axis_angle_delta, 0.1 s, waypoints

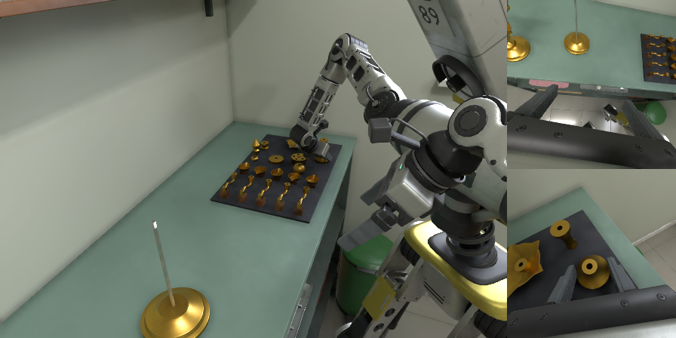R -16 -610 26, -63 -35 -70, -49 87 0, 53. L 313 47 326, 37 -44 -82, -76 -65 0, 110. Base. Camera 593 381 665, -27 -81 -52, -94 34 -3

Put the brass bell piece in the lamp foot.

right position: 0.0 0.0 0.1; rotation: -0.31 -0.15 0.94 0.4; gripper: 1.3
left position: 0.0 0.0 0.0; rotation: 0.38 0.73 0.56 0.3
base: 0.0 0.0 0.0
